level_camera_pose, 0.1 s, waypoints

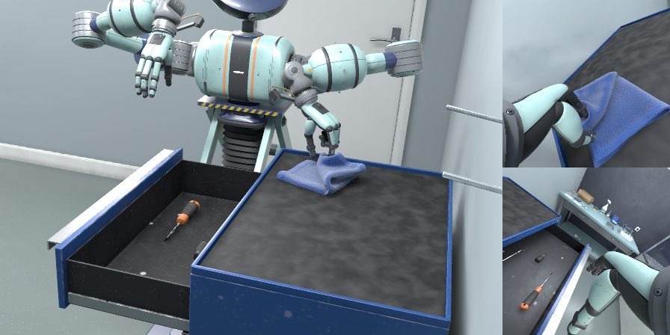R -212 438 1591, 0 100 0, -29 0 -96, 96, tips 15 -12 123, 21 106 124, 4 106 125, -13 107 122. L 213 576 1524, 6 100 -4, -78 8 62, 17, tips 15 -24 124, 15 -70 126, 7 -43 74, -10 -40 66. Camera 779, 2 38 93, 100 -6 0
R447609648500600500471500404096t500500500i500500500m500500500r500500500 L553644631506600496422508562017t500500500i500500500m500500500r500500500

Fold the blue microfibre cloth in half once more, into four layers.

L553639631506600496422507562017t500499500i500501500
